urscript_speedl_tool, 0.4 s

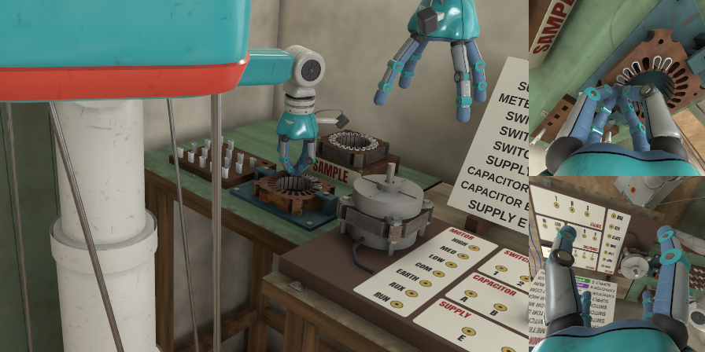R 230 211 779, 0 100 0, -28 0 96, 126, tips 0 -73 123, 72 0 123, 0 72 123, -72 0 123. L 89 484 1160, 1 100 2, 73 0 -69, 5, tips 0 10 120, 6 0 121, 0 -8 121, -5 0 121. Base. Camera 534, 2 40 92, 100 -6 0

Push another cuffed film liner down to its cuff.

speedl(in_tool([-0.001, 0.000, 0.000, 0.00, 0.00, 0.00]), a=5) # right
rq_move(0) # right
set_thumb([0.000, 0.000, 0.000]) # right
set_index([0.000, 0.000, 0.000]) # right
set_middle([0.000, 0.000, 0.000]) # right
set_ring([0.000, 0.000, 0.000]) # right
speedl(in_tool([0.003, -0.005, -0.048, 0.00, 0.00, 0.00]), a=5) # left
rq_move(222) # left
set_thumb([0.000, 0.012, 0.004]) # left
set_index([0.004, 0.000, 0.001]) # left
set_middle([0.000, -0.005, 0.001]) # left
set_ring([-0.008, 0.000, 0.001]) # left
set_base([0.000, 0.000, 0.000])
